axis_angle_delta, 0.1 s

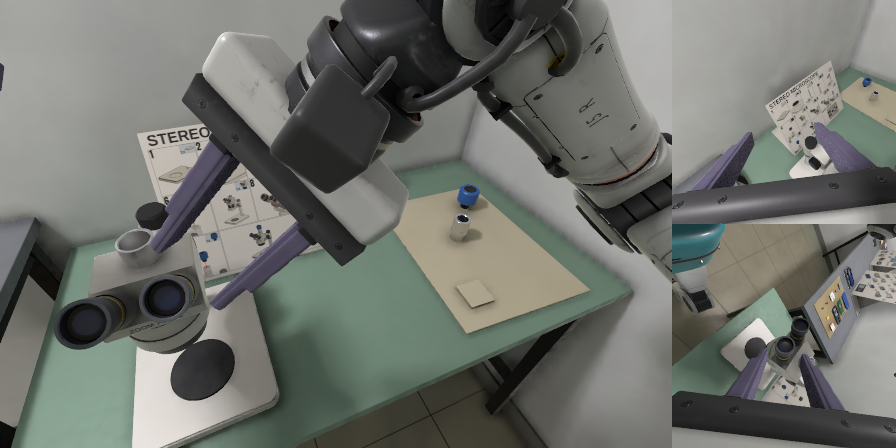R 347 63 1046, 16 64 -75, 51 60 62, 55. L 504 272 1164, 69 -32 -65, -42 -91 0, 103. Base. Camera 153 -15 1246, 74 -13 -66, -18 -98 0

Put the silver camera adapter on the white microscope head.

right position: 1.9 -4.4 1.5; rotation: 0.41 0.35 -0.84 5.9
left position: 0.0 0.0 0.0
base: 0.0 0.0 0.0
